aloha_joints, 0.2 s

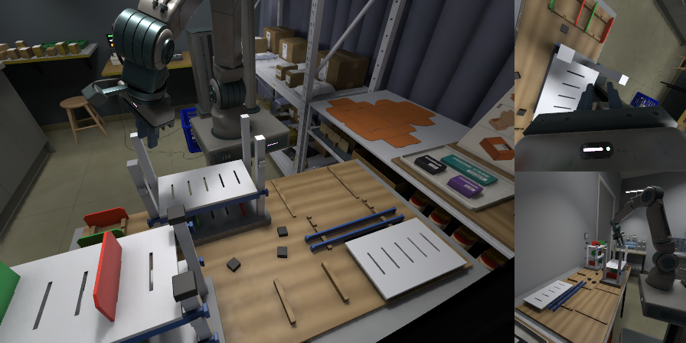R joints -3 16 -44 104 -13 73 27, 351 -298 1145, -35 -21 -91, -82 -40 41, 25. Torso joints 556. Base. Camera 881 -272 1420, -70 33 -63, 44 90 -1
[-0.045, 0.277, -0.764, 1.818, -0.222, 1.266, 0.477, 0.22, 0.556, 0.000, 0.000, 0.000]

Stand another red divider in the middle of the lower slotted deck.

[0.175, 0.414, -0.763, 1.711, 0.014, 1.196, 0.386, 0.22, 0.556, 0.000, 0.000, 0.000]
